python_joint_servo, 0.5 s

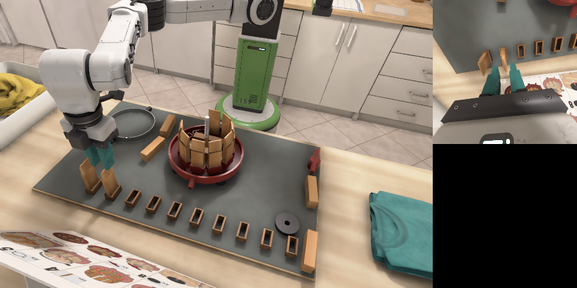R joints 50 94 -92 70 95 -90 23, 941 -239 146, -1 1 -100, 5 100 1, 24. Torso joints 383. Base. Camera 1292 97 614, -71 -15 -69, -24 97 5
arm.servo_j([0.869, 1.648, -1.607, 1.221, 1.665, -1.565, 0.402])
arm.gripper.move(0.024)
torso.move(0.383)
base.move(0.000, 0.000, 0.000)

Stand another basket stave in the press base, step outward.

arm.servo_j([0.872, 1.600, -1.640, 1.232, 1.624, -1.514, 0.407])
